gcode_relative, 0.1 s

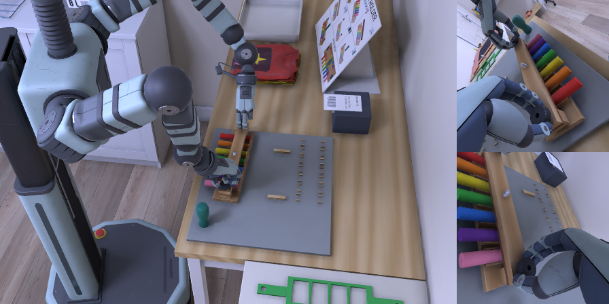R 411 -139 851, -1 0 -100, 94 35 -1, 21, tips 13 23 104, 20 56 105, 5 57 106, -8 34 49. L 485 102 851, 0 0 -100, 12 99 0, 21, tips 13 -23 104, 20 -56 105, 4 -56 105, -8 -34 48. Base. Camera 379 -1062 1908, 4 70 -71, 100 -9 -4

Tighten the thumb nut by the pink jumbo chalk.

T1 G91 G1 X-0.1 Y0.7 Z0.0 A0.0 B-0.2 C-6.8 S6.4
T2 G91 G1 X-0.2 Y0.7 Z-0.1 A0.0 B-0.1 C-6.8 S5.7
